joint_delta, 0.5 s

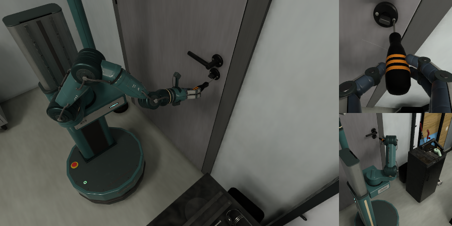R joints 35 -85 30 109 -54 -41 100, 409 377 953, 11 95 -31, 92 2 39, 22, tips 0 -17 120, 10 19 123, -10 20 123. Torso joints 565. Camera 839 -127 1594, -49 41 -77, 64 77 0

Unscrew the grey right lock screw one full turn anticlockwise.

R557402535490671490165485t500521491i500481492m500479492
